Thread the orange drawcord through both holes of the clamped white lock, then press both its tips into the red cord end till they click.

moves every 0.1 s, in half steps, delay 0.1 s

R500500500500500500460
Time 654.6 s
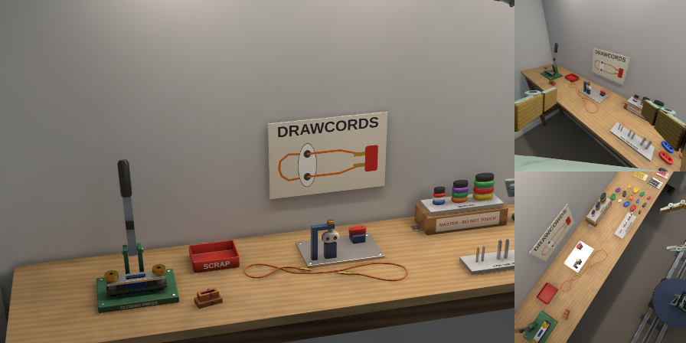C524 R627664616431537563569504573176e673518537

R482506504497496500460
R453516513493488496460
R424526523487482493460
R408530525486478492460
R403534528486478489460
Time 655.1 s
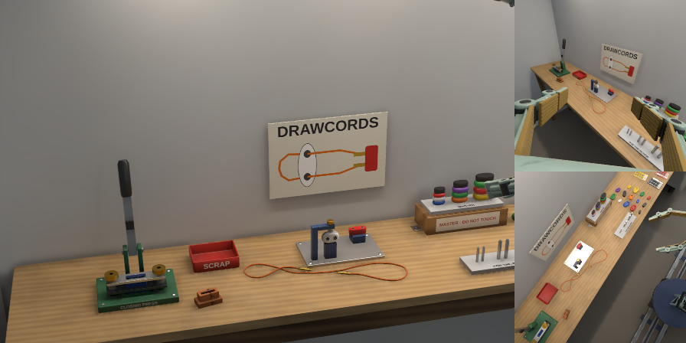C524 R616668620427543553561507579136e668519541

R404536529487478487460
R406534528487478487460
R410534529489480486460
R408534528490480485460
R408536528491480483460
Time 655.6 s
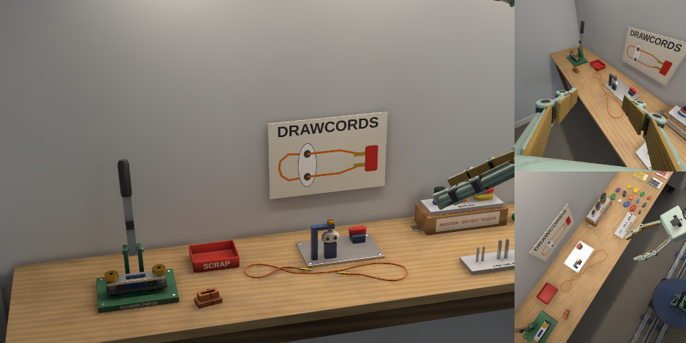C524 R590678627424557531544512589096e651523550

R408538531493482482471
R407538532494482480500
R407540532497482480500
R410540532498482479500
R413542532501484479500
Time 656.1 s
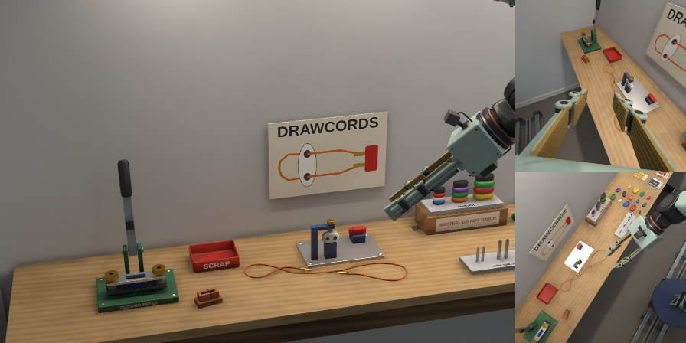C524 R566689636431571512529512595060e632529560

R414542533504486476500
R413544535507486476500
R413544535508486477500
R416548538512486479500
R416548538515486479500
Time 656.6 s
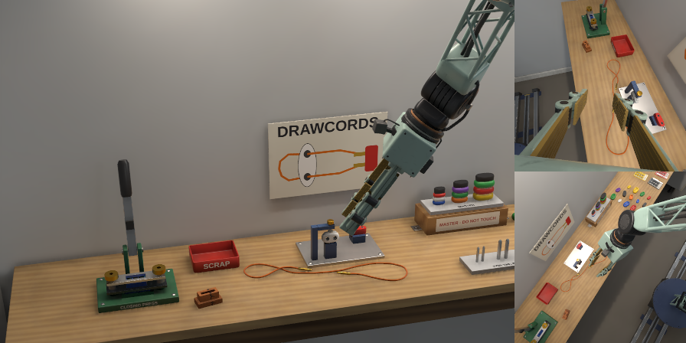C524 R542701645447585504515505599060e611538567

R417550539520486480500
R417554542522486480500
R420556542525488483500
R423556542530488487500
R433554538532488490500
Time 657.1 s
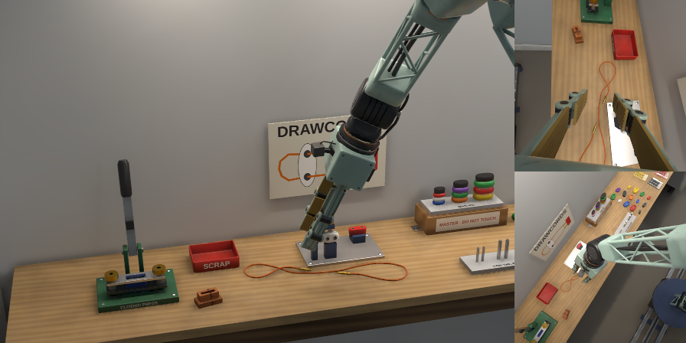C524 R520715656462592512500487599060e590550573

R441552537531490491500
R459536527524494495500
R483516511
hold
R503498500501500501500
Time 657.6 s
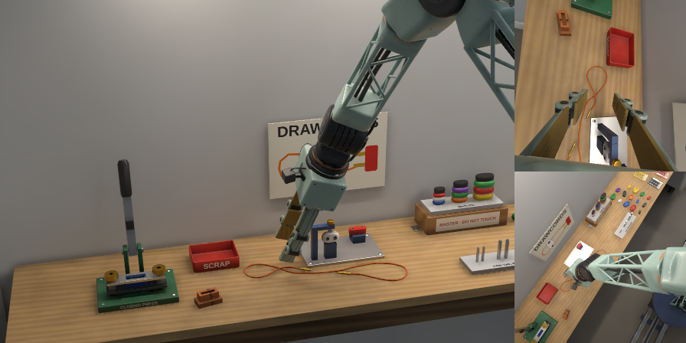C524 R509724662466590526492470595060e577558574

hold
R501500501500500500461
R497502500497500497500
R496506501494500492500
R496510501491500489500
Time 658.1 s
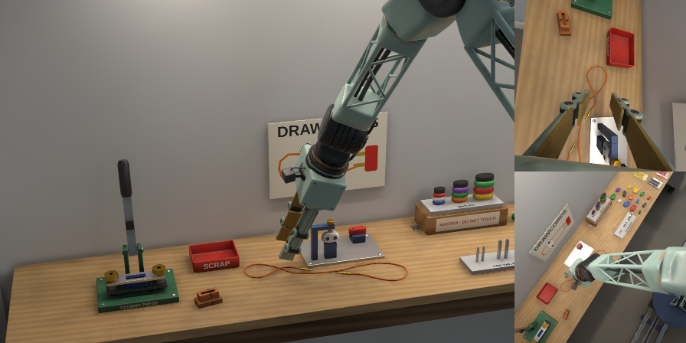C524 R509725662467591525491471595041e577558574

R497512503490500485500
R496516504484500479500
R493518504481500473500
R492524506478498471500
R492526506478498471500
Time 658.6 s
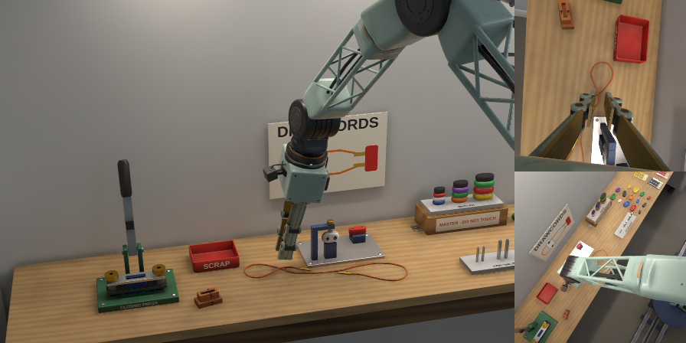C524 R508729663486599509486489598021e568570579

R494532506484500476500
R496536501490500482500
R496532499
R497528500
hold
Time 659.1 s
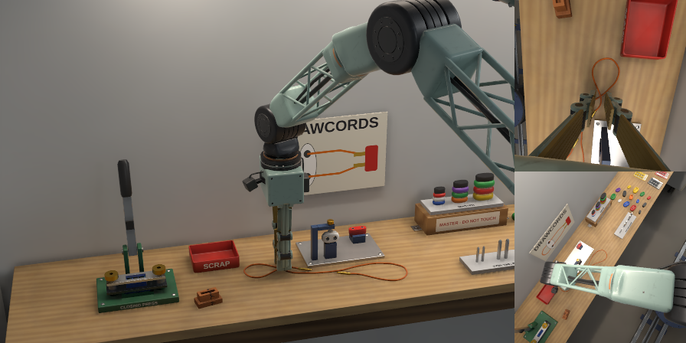C524 R507737664500600500485500599021e561584584

R500504500
hold
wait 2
R500502500500500500490
R500502500500500500490
R500502500500500500490
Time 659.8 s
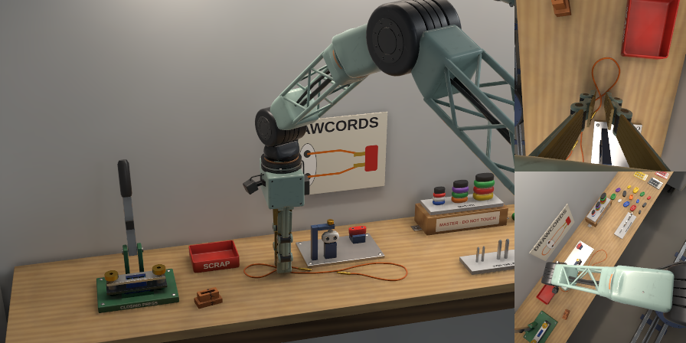C524 R507737664500600500485500599019e560584584

R500500500500500500490
R500500500500500500495
hold
hold
hold
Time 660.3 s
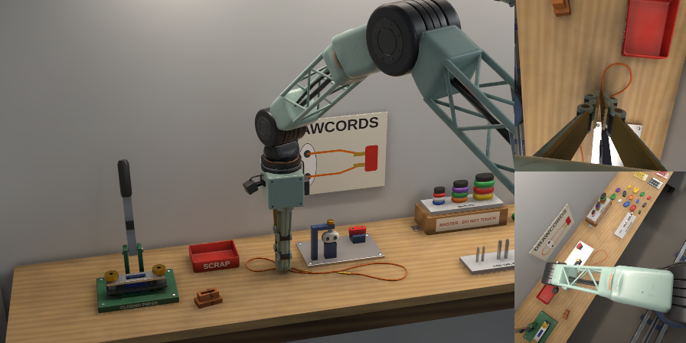C524 R507738664500600500485500599003e560585584

hold
hold
hold
hold
hold
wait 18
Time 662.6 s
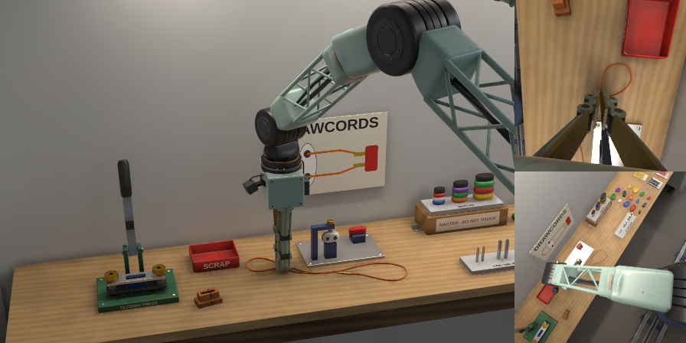C524 R507737664500600500485500599003e560584584

hold
hold
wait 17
R500496497500498500500
R504476487501490496500
R510454473504476490500
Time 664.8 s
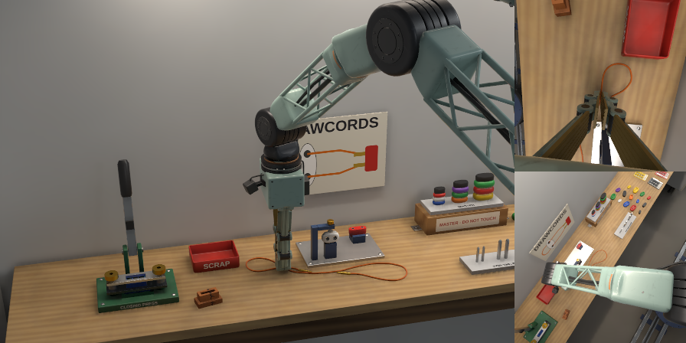C524 R507737664500600500483500599003e560583583

R519446460505452483500
R531454452504430479500
R541470453500420475500
R548480457495416473500
R555490467493414473500
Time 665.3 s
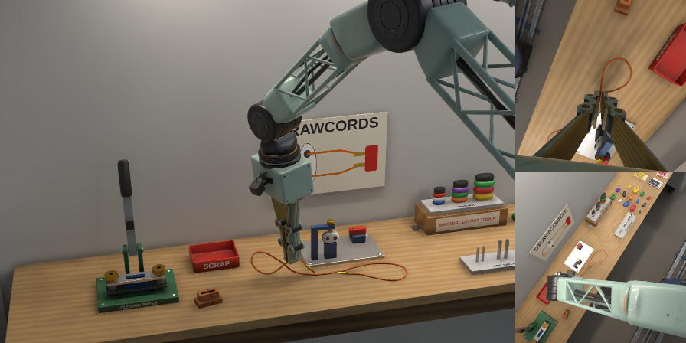C524 R513726654512599507440501580003e559570573

R565492474488414472500
R578494486486414472500
R579500499483416472500
R564498515486428475500
R540500525487446479500
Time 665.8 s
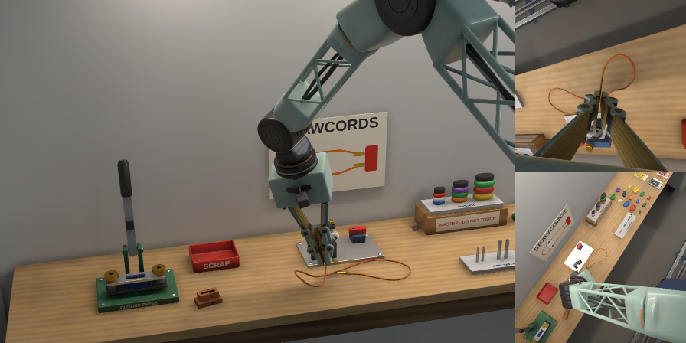C524 R533725649527595514404526505003e562563568

R517502520491470486500
hold
hold
hold
R500500500501500499500
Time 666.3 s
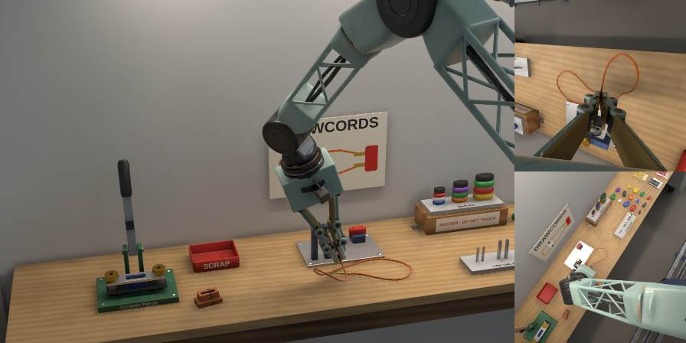C524 R536725652531594515407533485003e562565570

hold
hold
R501498499509490503500
R504496499516478507500
R506492494521470510500
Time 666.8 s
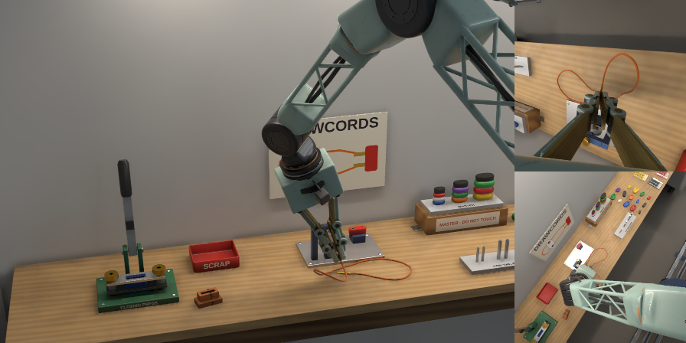C524 R537725652529593520407533482003e563561567

R506494497523468508500
R503494494521472507500
R501494496518476504500
R503496497517480503500
R503496497516482501500
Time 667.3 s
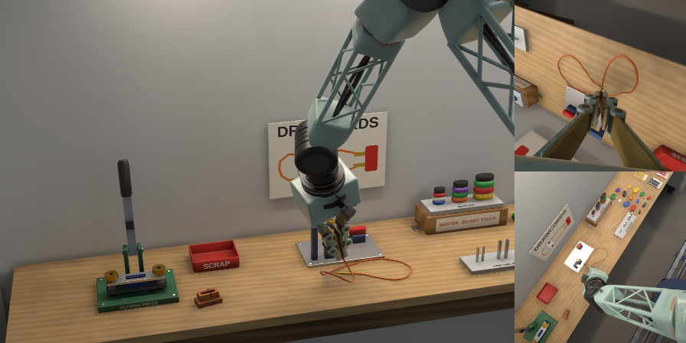C524 R538723651517589542412533466003e566552561

R503496497514484500500
R503498497514484500500
R503498497514484500500
R501496499514484500500
R501496499517484500500
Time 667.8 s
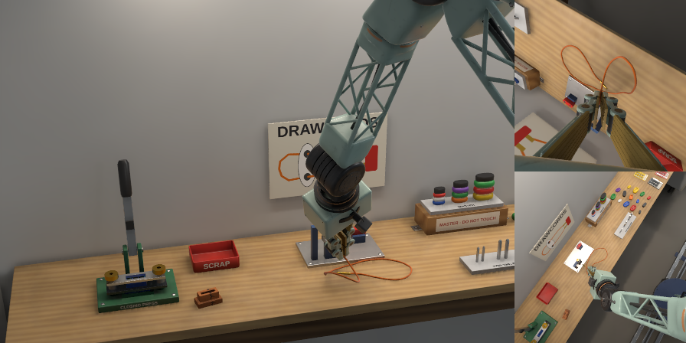C524 R538723650508583556418537457003e567549558

R501496499517484500500
R499498499511490500500
hold
R500500500501500499500
hold
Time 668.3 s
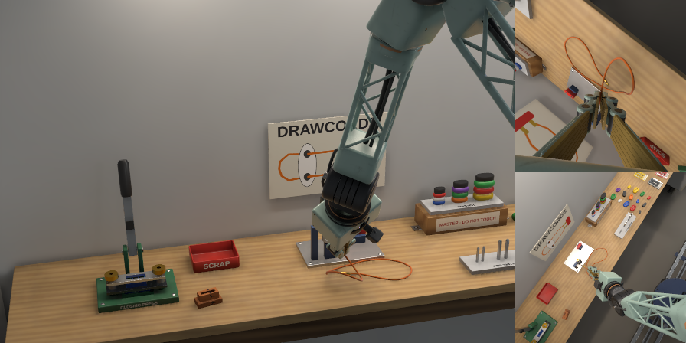C524 R539722650502576565423542453003e566549558

hold
hold
R500496508
R502492516
R500496517
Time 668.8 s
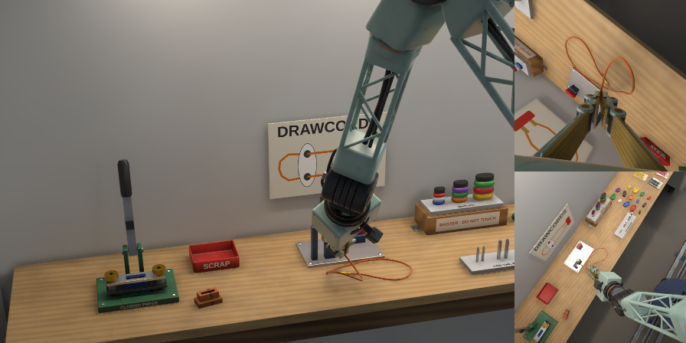C524 R539721651502576565423543453003e567549558

R500500514
R499504513
R499504510
R497504509
R499502507501498501500
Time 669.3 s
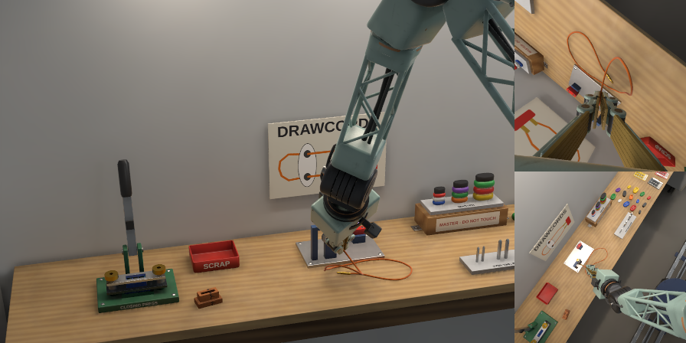C524 R538722654502576565423543453003e567551559

hold
hold
hold
hold
hold
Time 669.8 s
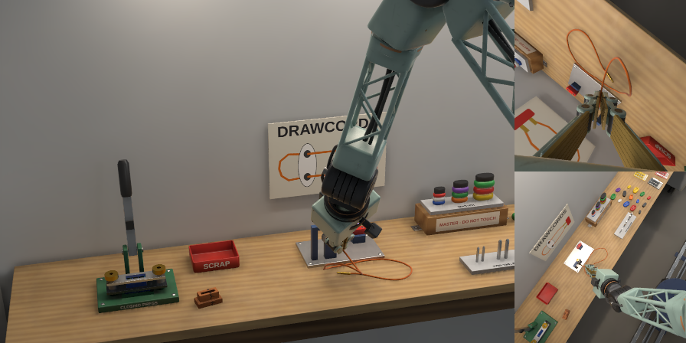C524 R538722655501576565423543452003e567551560

R501500499
R503496494
R503494494
R504494496
R503496497
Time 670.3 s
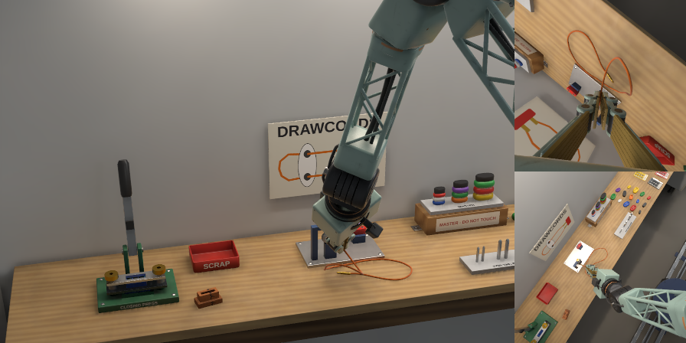C524 R539721654501576565423542453003e568550559

hold
hold
hold
hold
hold
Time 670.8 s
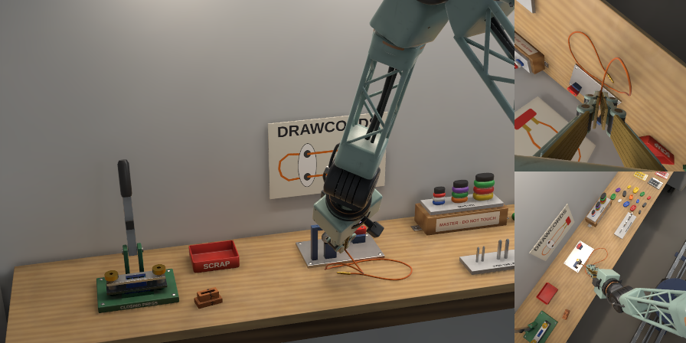C524 R539720653501576565423543452003e568549559

R497496500
R494494500
hold
R499500501
R499500504
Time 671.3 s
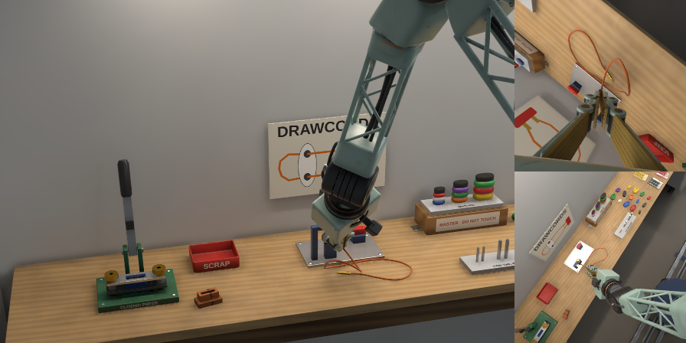C524 R538720654501576565423543452003e568549558

R499500507
R499502507
R499502507
hold
hold
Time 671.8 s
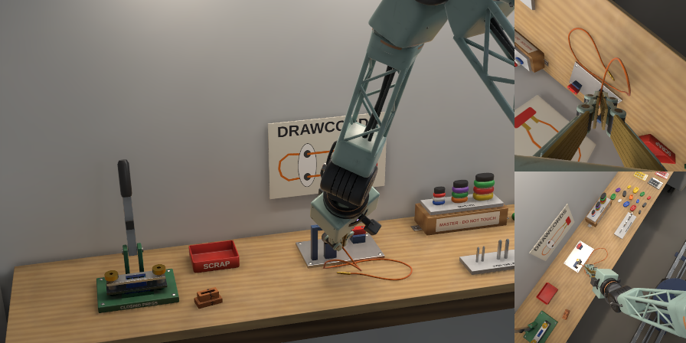C524 R538720655502576565423543452003e568550559

hold
R500506500
R500514500500502500500
R499520504500504500500
R496520510501506501500
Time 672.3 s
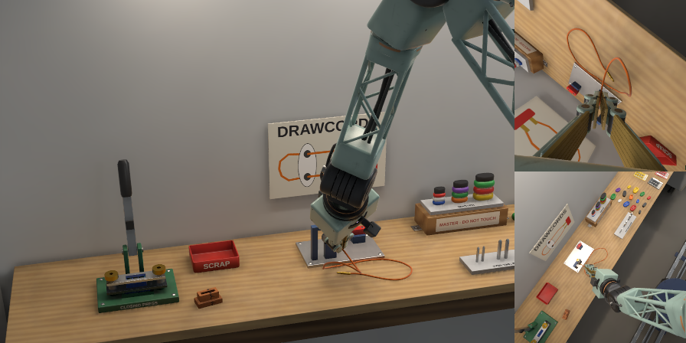C524 R538722655502576565422542454003e567552560

R494516514501512501500
R492512517500518503500
R489506520497522503500
R489506523496526504500
R488504524493526504500
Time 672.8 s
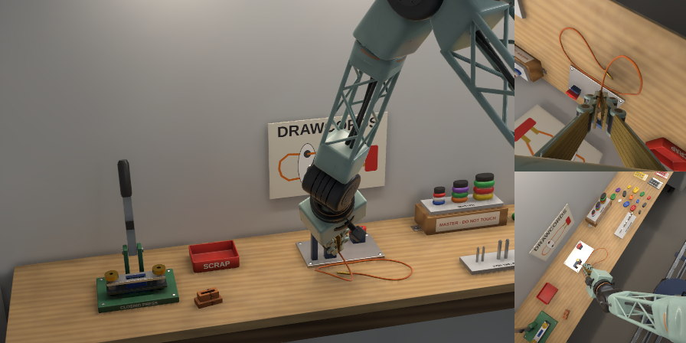C524 R536725661511577563414539467003e562557563

R489502523493526504500
R490500521493522504500
R492500517494518506500
R496500510
hold
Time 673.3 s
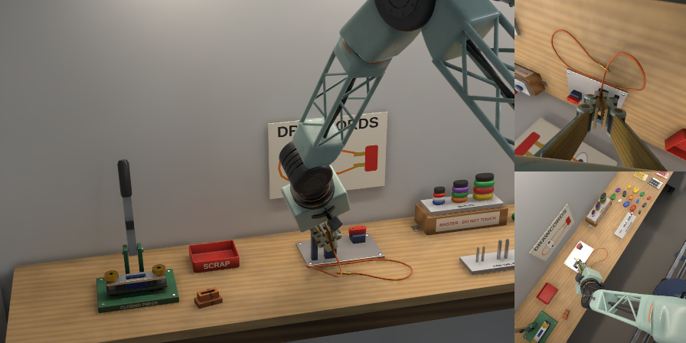C524 R533726665519581555408534481003e560561565

R500498500
hold
hold
hold
hold
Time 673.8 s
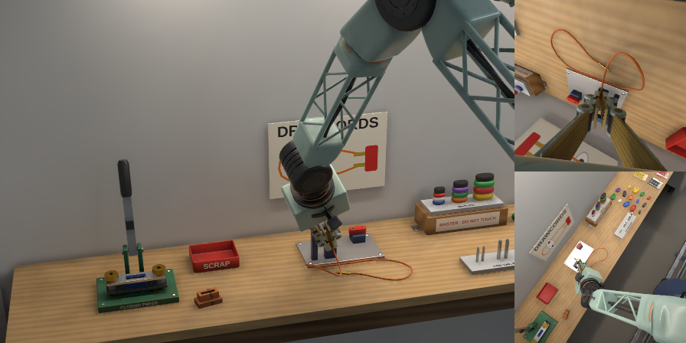C524 R533726665519581556408534481003e560561565

hold
hold
R500500500497502500509
hold
R500500500500500500500
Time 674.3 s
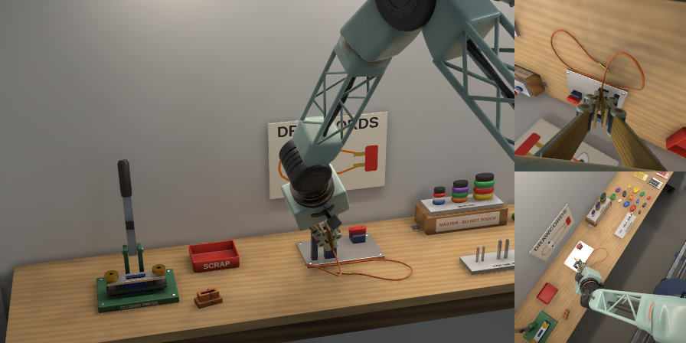C524 R533725665519581555408534481009e560561565

hold
R497488492
R493468476499500501500
R490452465493498507517
R490450465483498514500
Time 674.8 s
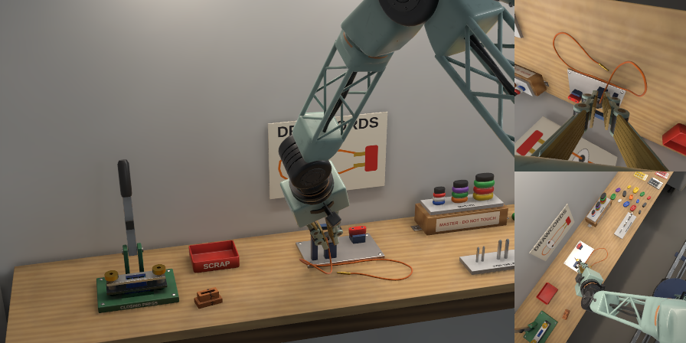C524 R532721662518582555408533481013e561558563

R495456473478500520500
R498466490478500520500
R501476504479498519500
R503484511480498517500
R507486515482500519500
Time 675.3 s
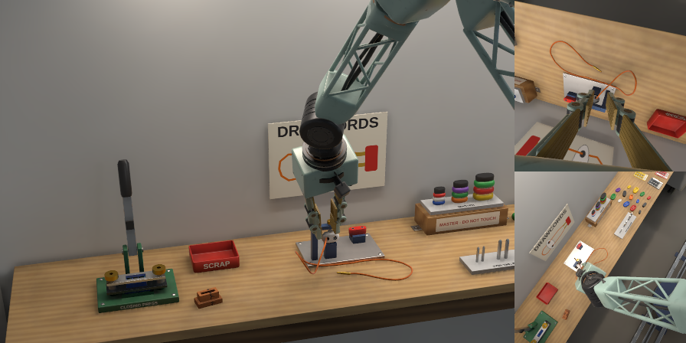C524 R531711659503592539404513475030e574546560

R509488523483500517500
R512490528483498517500
R510490530485498519500
R512492534483498520500
R512494537479498521500
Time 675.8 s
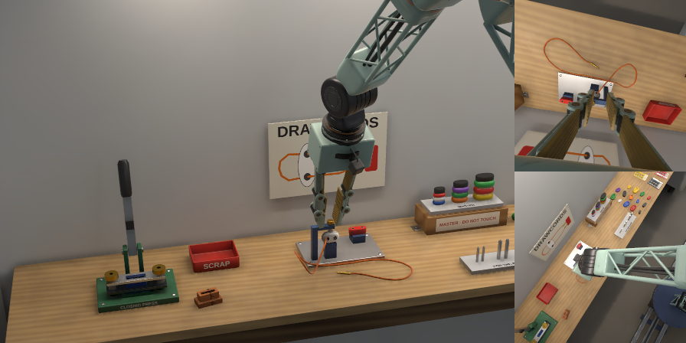C524 R534708665490596527403497474030e583546565

R513496541478498523500
R516500546475498526500
R518508551473498530500
R518518554472498531500
R518524551473498530500
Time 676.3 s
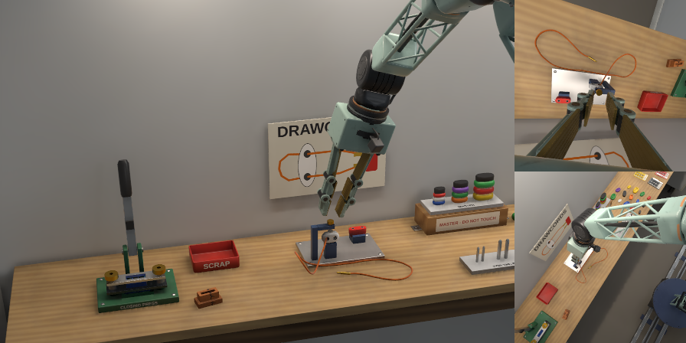C524 R537708676470595505407472477030e595556580

R516526546476500527500
R515520534482500521500
R507512515
hold
hold
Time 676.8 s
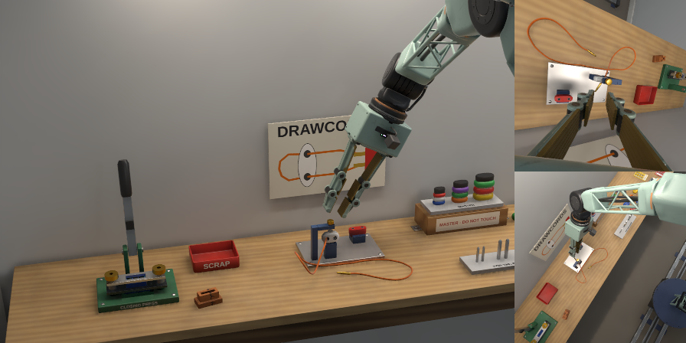C524 R540712685455589490413454482030e604574597

hold
hold
R497528494500516500495
R493554490500528500500
R486562489500526500500
